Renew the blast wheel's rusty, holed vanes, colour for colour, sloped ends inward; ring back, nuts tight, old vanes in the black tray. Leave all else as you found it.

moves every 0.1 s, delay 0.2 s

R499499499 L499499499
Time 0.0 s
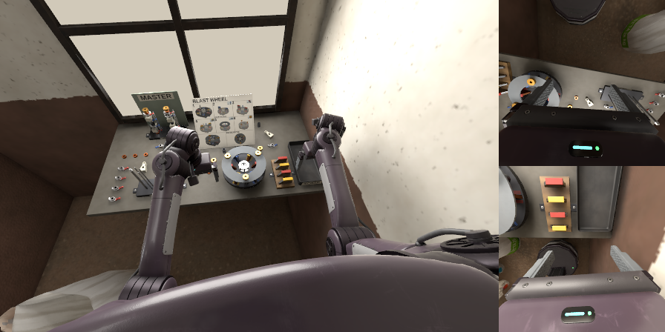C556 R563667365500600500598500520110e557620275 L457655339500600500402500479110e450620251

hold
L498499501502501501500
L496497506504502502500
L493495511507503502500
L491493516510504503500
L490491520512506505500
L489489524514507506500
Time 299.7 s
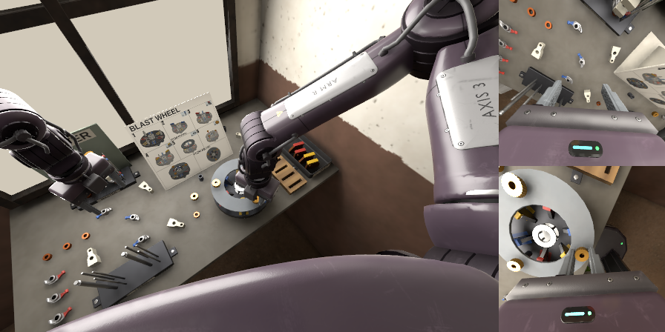C556 R505645318500600500573500432025e564530320 L406627311500600500541500591078e375531248

R501500499500557500500
R501500499500557500500
R501500499500557500500
R501500499500557500500
R501500499500557500500e505511501
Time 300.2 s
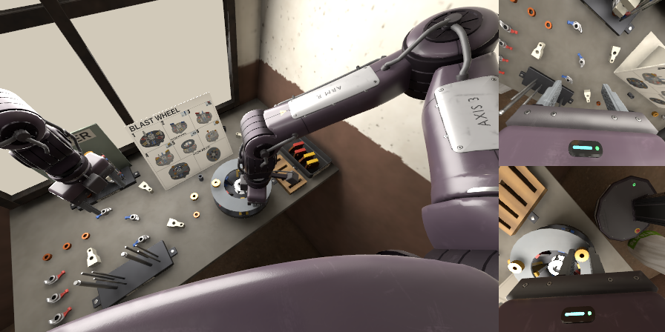C556 R505645318500600500474500404025e569538321 L405627311500600500541500591078e375531248

R501500499501556500500
R501500499501556500500e501510500
R501500499500557500500e501506500
R501500499500557500500
R501500499500557500500
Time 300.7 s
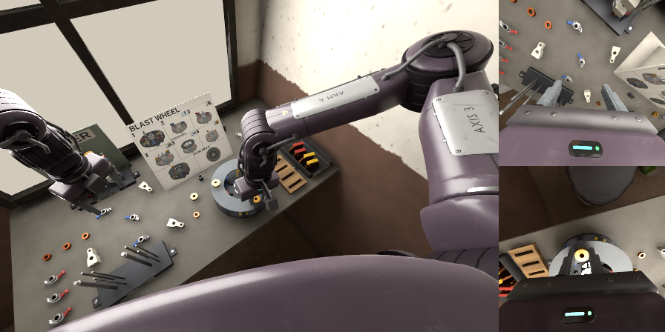C556 R505645318500600500402500478025e572543321 L405626311500600500541500591078e375531248

R501500499500557500500
R501499499500556499500e501509500 Le501500503
R501499499500557500500e501507501
R501499499500557499500e500504501
R501499499500556499500e496496501 Le501502503
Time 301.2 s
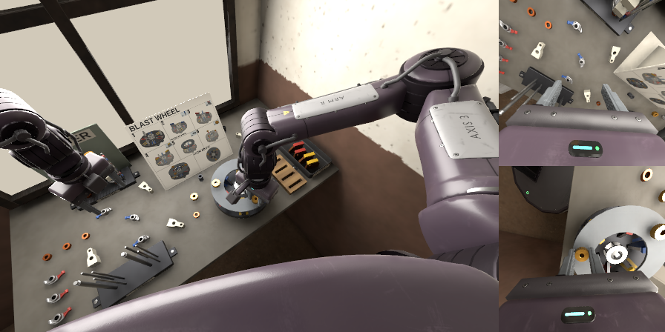C556 R505645317500600500427500568025e573549321 L405627311500600500541500591078e375531248

R502499499500556500500e498495501 Le501502503
R502499499500557500500
R502499499500557499500e498499500 Le501500503
R502499499500557500500e498497500 Le501500503
R502499499500553500500
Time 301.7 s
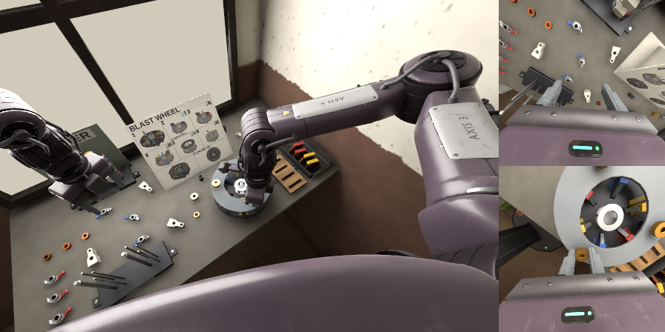C556 R505645318500600500536500593025e573549321 L406627311500600500541500591078e375532248

R501499499500533500500
hold
hold
hold
R501499499500500500511
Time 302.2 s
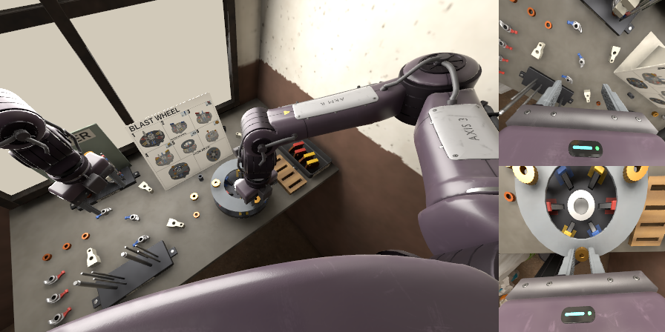C556 R505645318500600500577500564025e574550321 L406627311500600500541500591078e375532248

hold
hold
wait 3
R501500499500488500500
R502500499500465500500e497491501
R501499499500449500500
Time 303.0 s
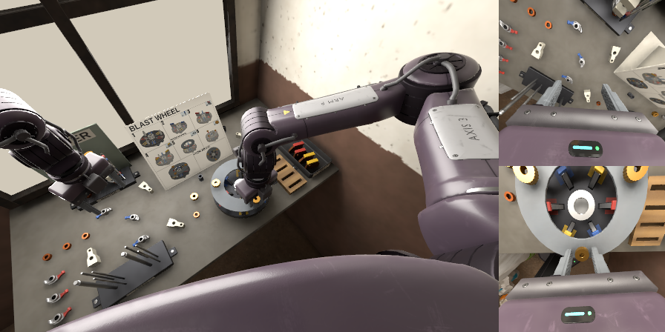C556 R505645318500600500576500565036e573550321 L405627311500600500541500591078e375532248

R501499499500445500500
R501500499500445500500e496489501
R501500499500444501500
R501499499500444500500
R501499499500445500500e495488500
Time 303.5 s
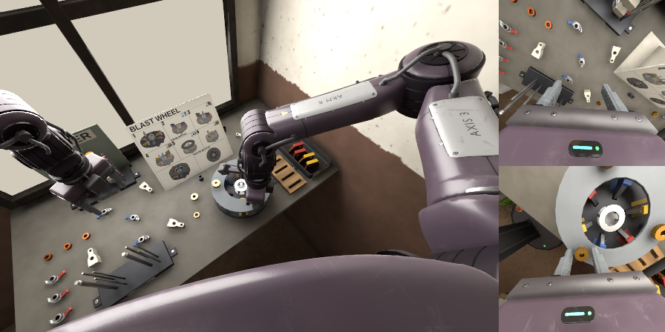C556 R505646318500600500489500599036e571545321 L406628311500600500541500591078e375532249

R501499499500445501500
R502499499500444500500
R501499499500444500500e490485499
R501500499500444500500
R501499499500444500500
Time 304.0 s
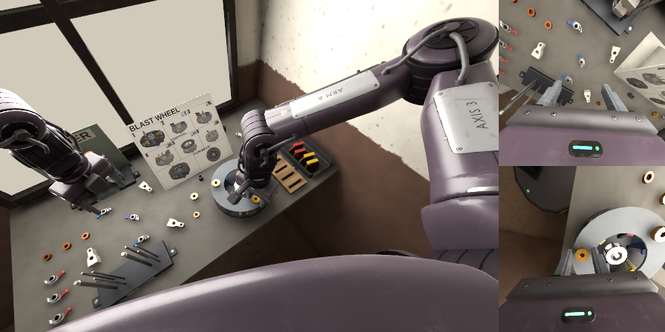C556 R505645318500600500408500539036e568537321 L405627311500600500541500591078e375532248

R501499499500445501500
R501500500500445501500e491487498
R501500499500444500500
R501499500500444500500e496496500
R501499499500445500500
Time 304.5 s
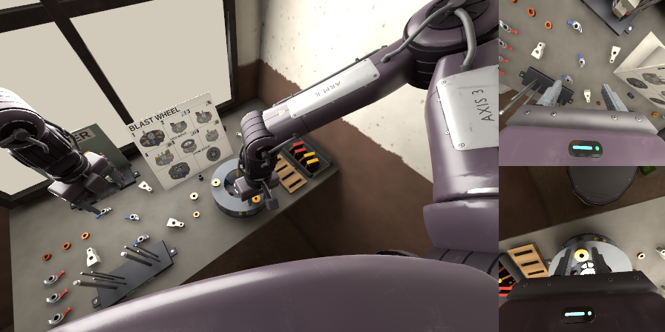C556 R505645317500600500415500447036e565531320 L406626311500600500541500591078e375532248

R501500499500445500500e501501501
R501499499500444500500
R501499500500444500500e499500500
R501499500500444500500e500501500
R502500499499445500500e500501500
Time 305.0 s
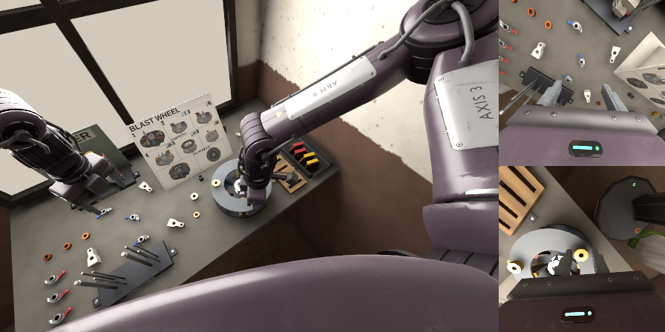C556 R505645317500600500506500400036e563529320 L406627311500600500541500591078e375532248

R501500499499445500500e499499500
R501500499500457500500
R501499499500479500500
R501499499
hold
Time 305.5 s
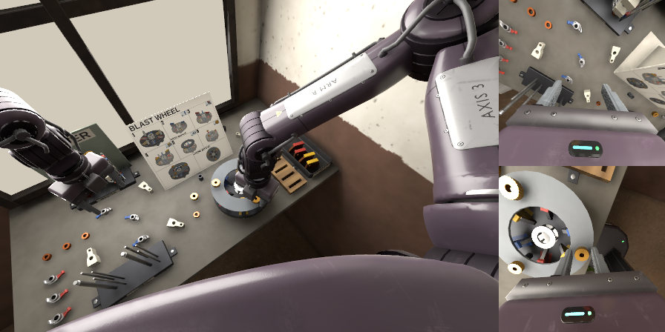C556 R505645318501600500588500452036e562527319 L406626311500600500541500591078e375532248

hold
R501499500500501501464
hold
R501500499500500500500
hold
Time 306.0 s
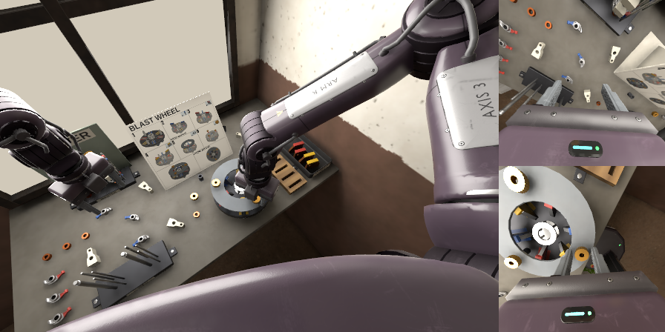C556 R505645318500600500588500453036e563527319 L406626311500600500541500591078e375532248

hold
hold
R501499499501513500500
R501499499501536500500
R501500499500551500500
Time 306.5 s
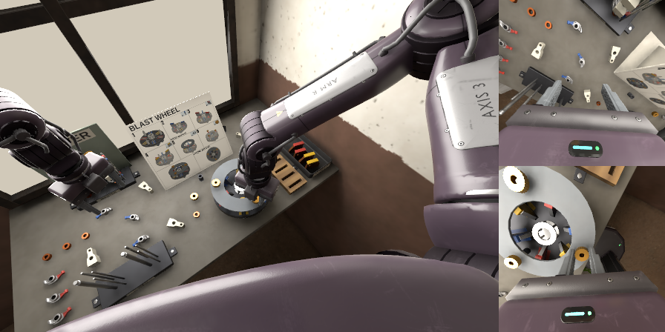C556 R505645318500600500587500451026e563528319 L406626311500600500541500591078e375532248

R501500499500556500500
R501500499500557500500
R501500499500557500500
R501500499501557500500e507512502
R501500499501556500500
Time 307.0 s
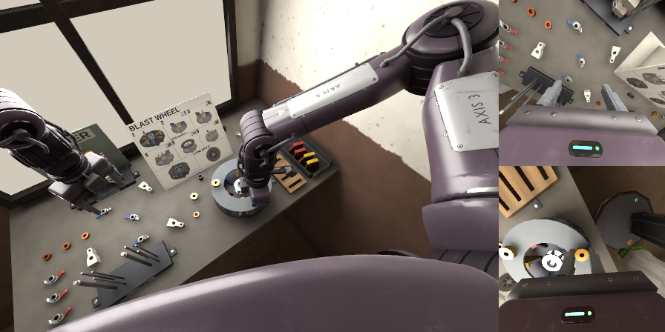C556 R505645318500600500508500400026e567535321 L405626311500600500541500591078e375532248

R501500499500556500500
R501500499500557500500
R501500499501557500500e502511500
R501500499500557500500
R501500499500557500500
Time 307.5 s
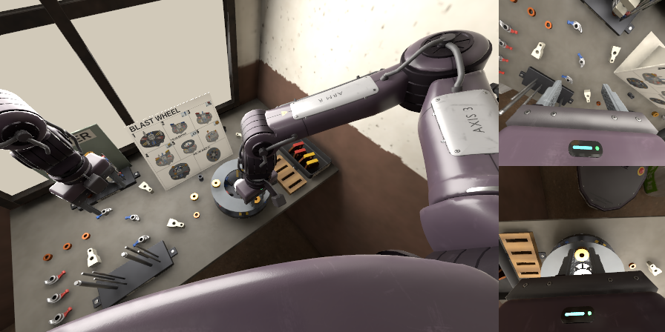C556 R505645318500600500410500456026e571543321 L405627311500600500541500591078e375532248

R501500499500556500500
R501500499500556500500e501509500 Le501500504
R501500499500557499500
R501500499500557500500e498501501 Le501499503
R501500499500557500500e498498500 Le501500503
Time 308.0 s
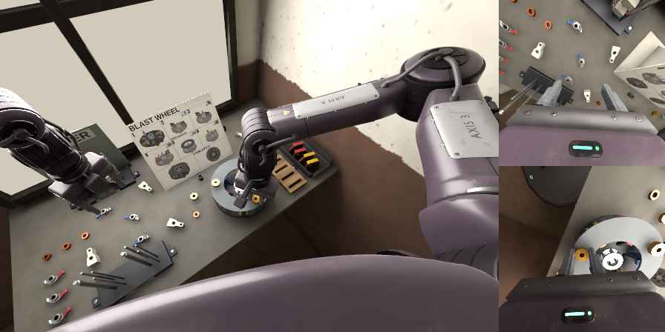C556 R505645318500600500419500558026e573549321 L406626311500600500541500591078e375532248

R501501499500557500500e499503501
R501501499500557500500e498499500 Le501500503
R501501499500556500500
R501501499500556500500e500504501
R501501499500557500500e498498501 Le501498502
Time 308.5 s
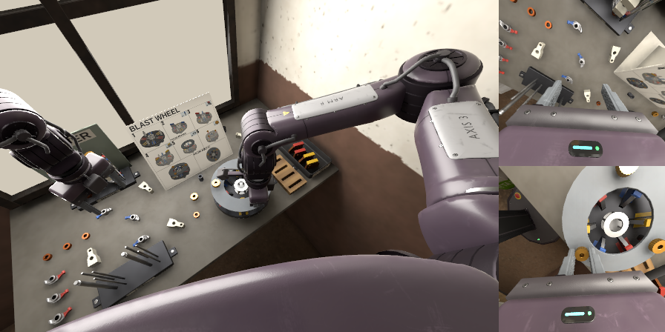C556 R505645318500600500514500599026e573549321 L405627311500600500541500591078e375532248

R501501499500557500500
R501501499500544500500e501506500
R501501499500521500500
hold
hold
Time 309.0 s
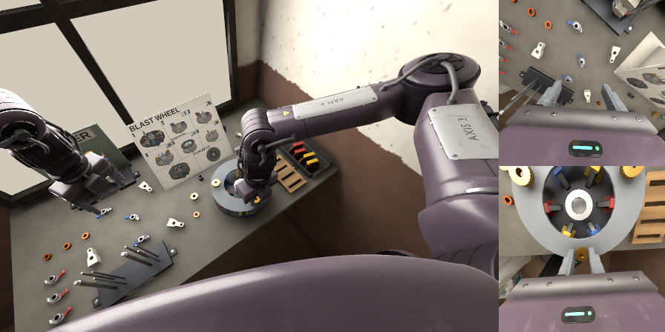C556 R505646318500600500583500556026e574550321 L405627311500600500541500591078e375532248

hold
R501500499500500500500
hold
hold
hold
R501499499500500500500
hold
hold
hold
R501499499500500500510
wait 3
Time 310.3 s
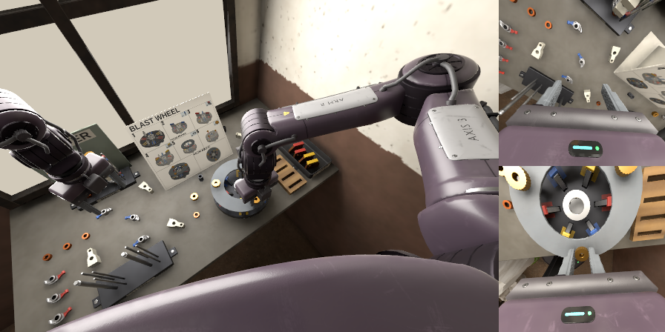C556 R505646318500600500583500556031e574550321 L405627311500600500541500591078e375532248

R501500499500494500500
R501501499500473500500
R501501499500453500500
R501500499500445500500e494490501
R501500499500443500500
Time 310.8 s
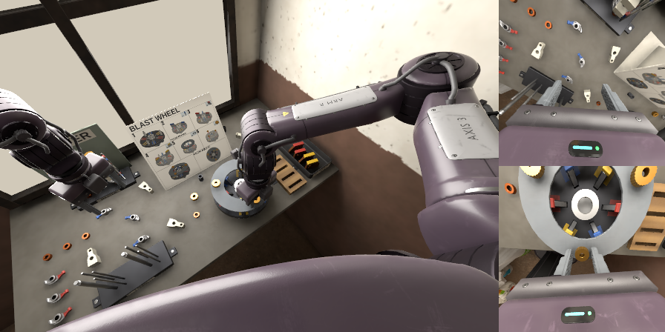C556 R505646318500600500564500577036e573550321 L405627311500600500541500591078e375532248

R501499499500443500500e495486501
R501499499500444500500
R501499499500444501500
R501500500500443500500e496488500
R502500500500443500500
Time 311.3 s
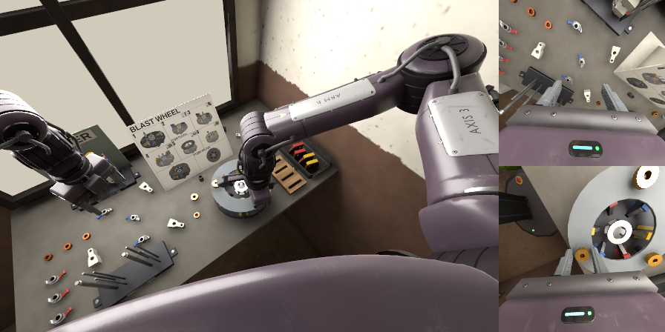C556 R505647317500600500453500588036e571543321 L406628311500600500541500591078e375532249

R501499499500444500500
R501499499500444500500e492486499
R501500499500443500500
R501499499500443500500
R501499499500444500500e490485498
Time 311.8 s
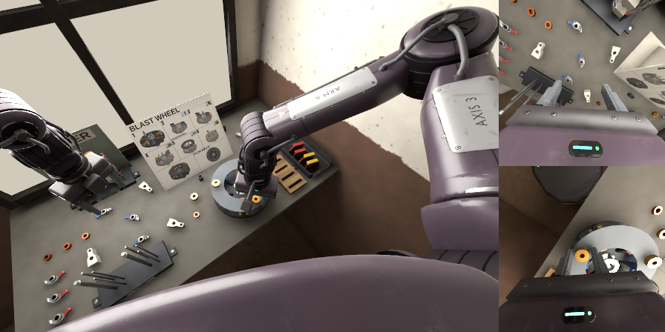C556 R505646318500600500401500511036e567536321 L405627311500600500541500591078e375532248

R501499499500444500500
R501499499499443500500e495493499
R501500499499443500500e498498500
R501500500500444501500e502503501
R501499500500444501500
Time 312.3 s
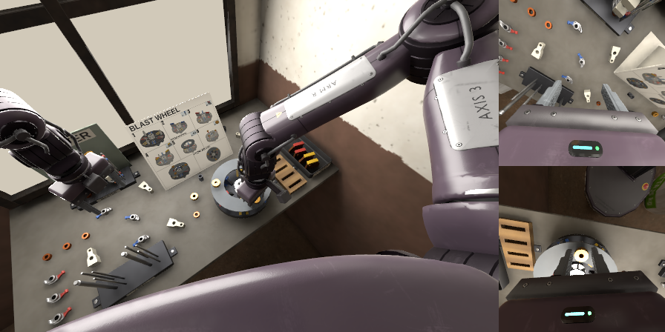C556 R505646318501600500453500412036e563529320 L406626311500600500541500591078e375532248

R501499499500443500500e501501501
R501500499500443500500
R501500500500444500500e498499500
R501499500500444500500e500501500
R501499499500449500500
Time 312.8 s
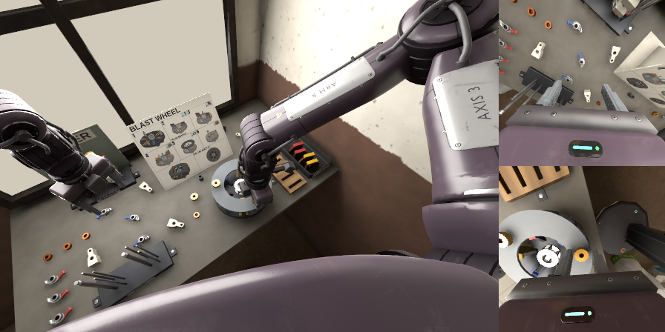C556 R505646318500600500556500417036e563530320 L406627311500600500541500591078e375532248

R502499499500469500500
hold
hold
R501500499500500500464
hold
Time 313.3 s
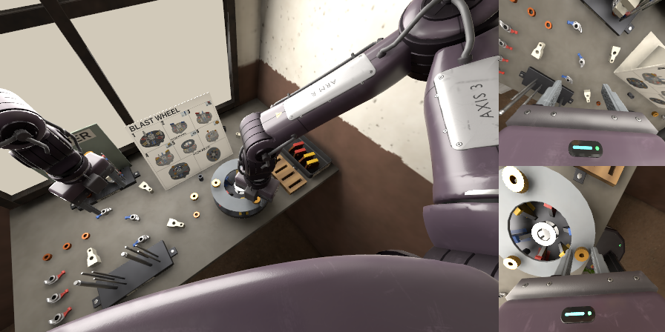C556 R505646318500600500588500453036e562528320 L406627311500600500541500591078e375532248

hold
hold
hold
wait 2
R501500499500515501500
R501500499500539500500
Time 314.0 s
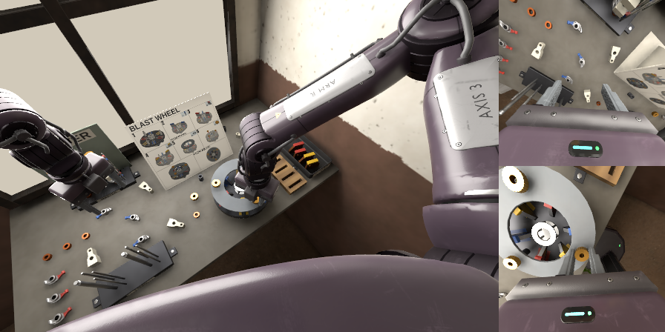C556 R505646318500600500588500453026e562528320 L406627311500600500541500591078e375532248

R501500499500553500500
R501500499500556501500
R501500499500557500500e507513502
R501500499500557500500
R501500499501556500500
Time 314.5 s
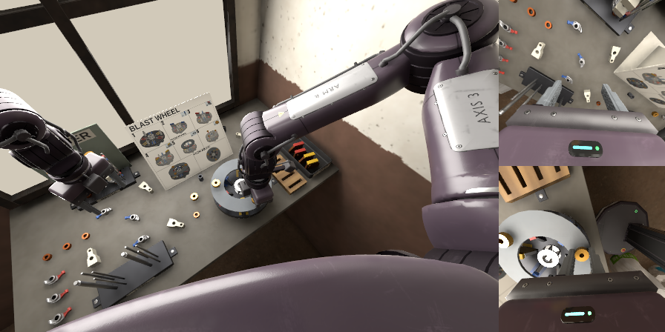C556 R505646318500600500516500401026e567535321 L406627311500600500541500591078e375532248

R501500499500556500500
R501500499500557500500e506512501
R501500499501557500500
R501500499500557500500
R501500499500557500500
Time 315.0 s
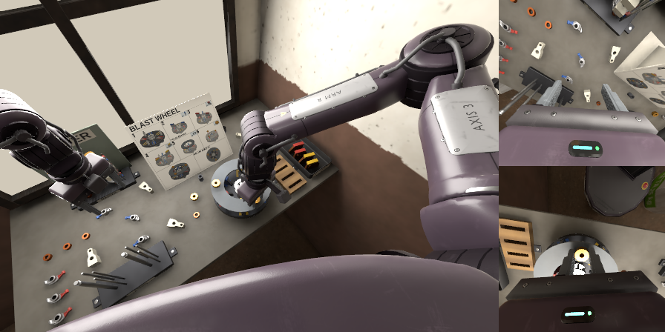C556 R505646318500600500420500440026e571543321 L406627311500600500541500591078e375532248

R501500499500556500500e503509500
R501500499500556500500
R501500499500557499500
R501500499500557500500
R501500499500557500500e500504501
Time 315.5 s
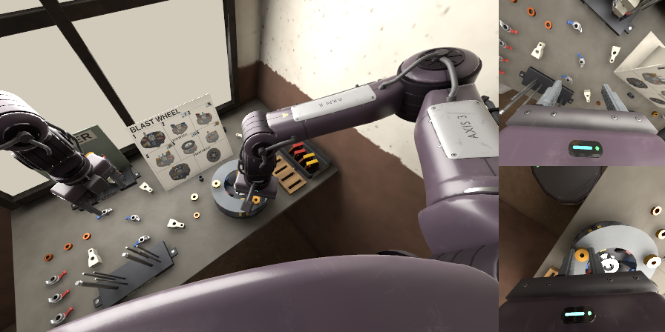C556 R505647318500600500409500542026e573550321 L405628311500600500541500591078e375532249

R501500499500557500500e497498501
R501500499500556500500e498501501
R501500499500556500500e497497501 Le501502503
R501500499500557500500
R501500499500557500500e499503501
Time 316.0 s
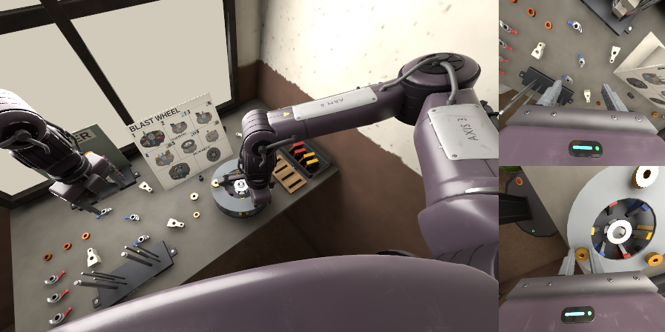C556 R505646318500600500495500600026e573549321 L405627311500600500541500591078e375532248

R501500499500557500500e497498501
R501500499500556500500e498500501
R501500499500541500500
R501500499500519500500
hold
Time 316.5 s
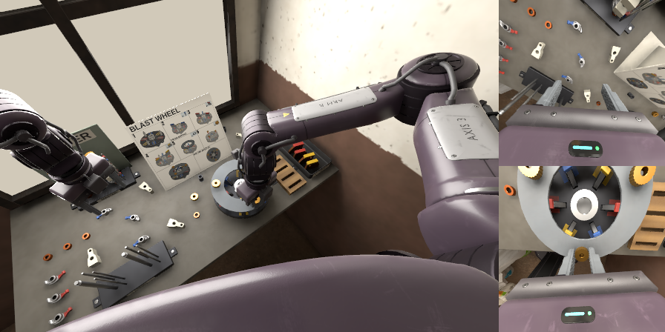C556 R505646318500600500578500563026e573550321 L405627311500600500541500591078e375532248

hold
R501500499500500500510
hold
hold
hold
R501499499500494500500
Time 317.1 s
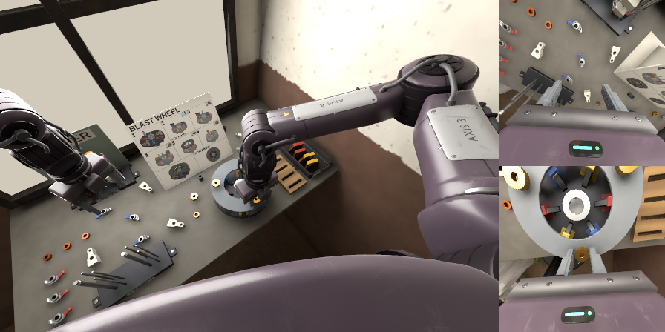C556 R505646318500600500583500555036e574551321 L405627311500600500541500591078e375532248

R501499499500473500500
R501499499500453500500e494490501
R501499499500445500500
R501499499500444500500e496487501
R501500499500443500500
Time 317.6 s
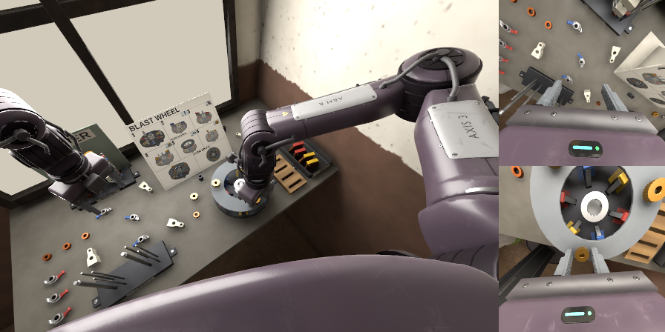C556 R505646318500600500547500588036e573548321 L405626311500600500541500591078e375532248

R501500500500443500500
R501500499500444500500e493488500
R501499499500444500500
R501499499500443500500
R501499499500443500500e494487500
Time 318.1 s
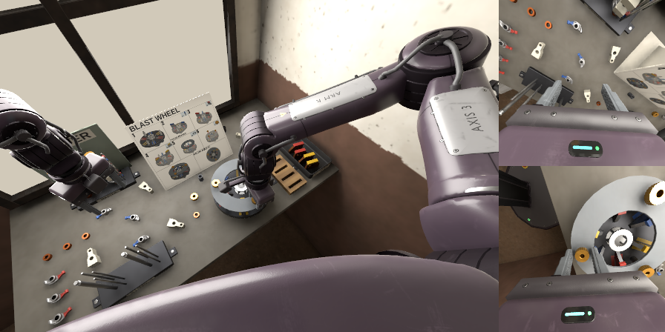C556 R505646317500600500436500576036e569540321 L405626311500600500541500591078e375532248

R501499499500444501500
R502500500500444500500e492486499
R502500499500443500500
R501499499500443500500
R501499499500443500500e490486498
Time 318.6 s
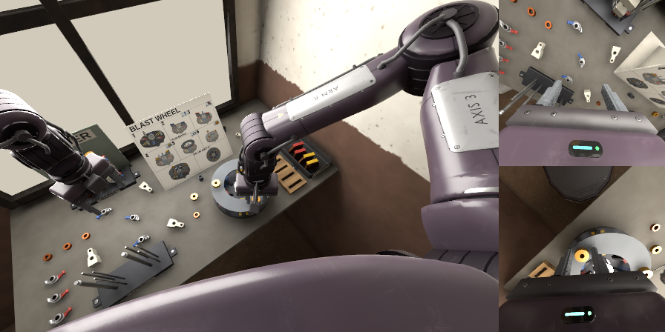C556 R505647318500600500402500479036e565534321 L405627311500600500541500591078e375532248

R501499499500444500500e495494499
R501499499500444500500
R501500500499443500500e502502501
R501500500500443500500
R502500499500444501500e501502500
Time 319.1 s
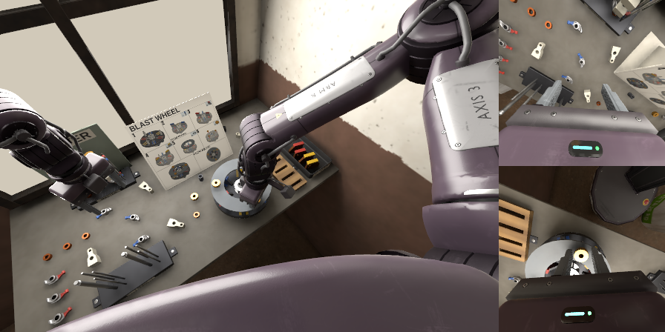C556 R505646317500600500463500407036e563530320 L406627311500600500541500591078e375532248

R501499499500444500500
R501499499500443500500e501504501
R501499499500443500500
R502500500500449500500
R501500500500470500500
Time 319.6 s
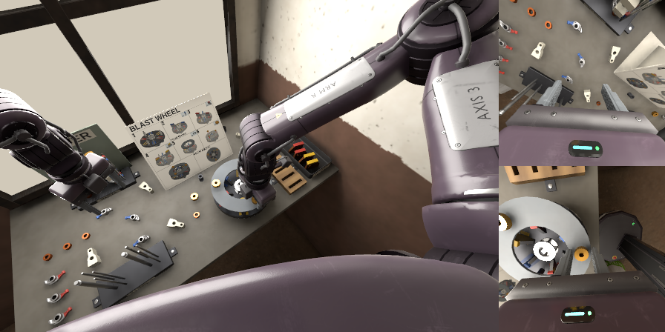C556 R505646317500600500572500431036e563530320 L406627311500600500541500591078e375532248

R500499499500490500500
hold
hold
R502500499500501500464
hold
hold
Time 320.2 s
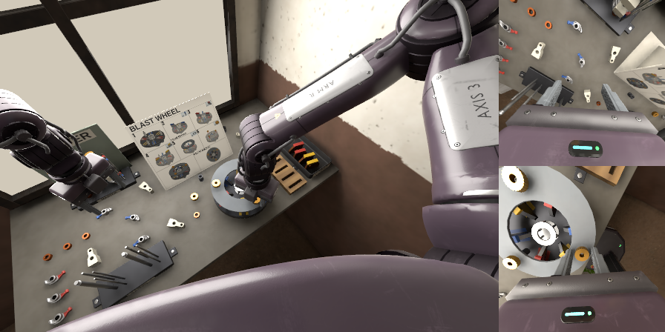C556 R505646318500600500588500453036e561528320 L406627311500600500541500591078e375532248

hold
hold
hold
R501499499500505500500
R501499499500526500500
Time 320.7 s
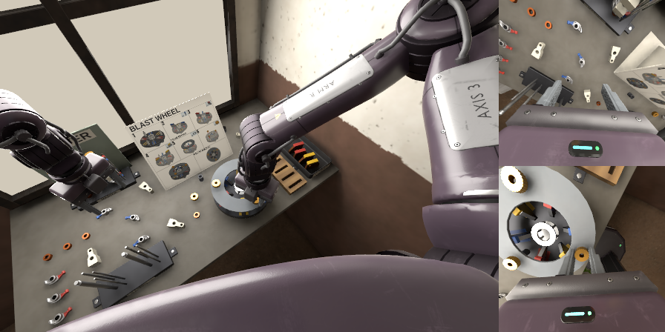C556 R505647318500600500588500453026e562528320 L406627311500600500541500591078e375532248

R501500499500547500500
R501500499500555501500
R501500499500556500500
R502500499500557500500e506511501
R502500499500557500500
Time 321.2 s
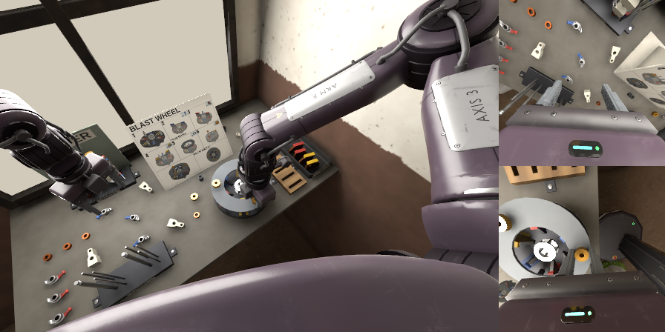C556 R505647318500600500537500407026e566535321 L406627311500600500541500591078e375532248

R502500499500557500500
R502500499500557500500
R501500498500556500500
R501500498500556500500
R501500498500557500500e502512500
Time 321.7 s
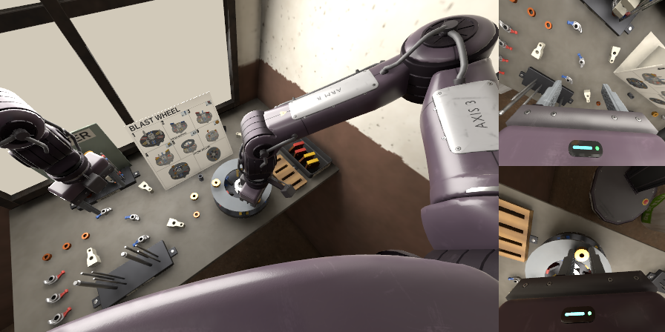C556 R505646318500600500443500418026e570540321 L406626311500600500541500591078e375532248

R501500498500557500500 Le502497504
R501500498500557500500
R501500498500557500500
R501500498500556499500
R501500498500556499500
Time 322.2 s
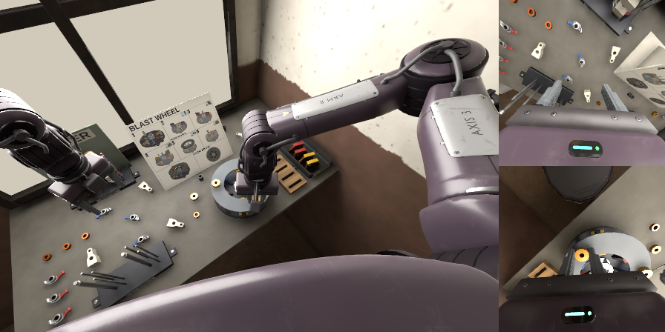C556 R505646318499600500402500522026e573548321 L405627311500600500541500591078e375532248

R501500498500557500500e499501501
R501500498500557500500e497496501
R501500498500556500500
R501500498500556500500e498500501
R501500498500557500500e497498501
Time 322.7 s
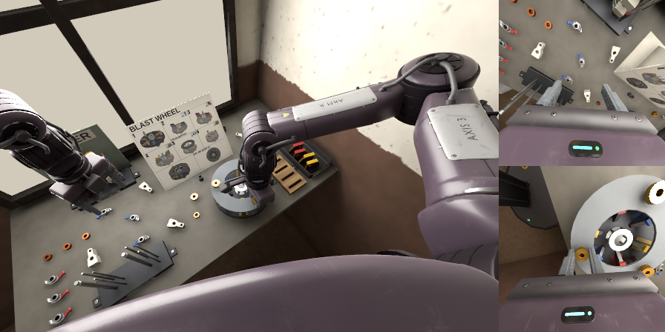C556 R505647318500600500474500596026e574551321 L406627311500600500541500591078e375532248

R501500499500557500500e499502501
R501500499500557500500e499500501
R501500499500551500500e498499501
R501500499500530500500
R501500499500510500500
